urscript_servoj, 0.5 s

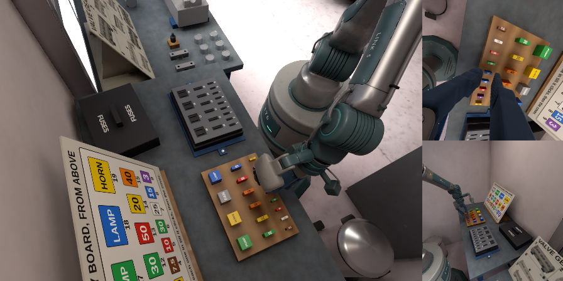R joints -52 9 120 -16 41 144, 353 337 937, 25 3 -97, 96 15 25, 21. Torso joints 64. Camera 602 475 1524, -19 -45 -88, -96 26 7
servoj([-0.9012, 0.1603, 2.0954, -0.2722, 0.7214, 2.5105])
rq_move(195)
set_torso([0.064])

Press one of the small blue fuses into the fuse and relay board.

servoj([-0.8837, 0.2037, 2.1169, -0.2998, 0.6471, 2.5364])
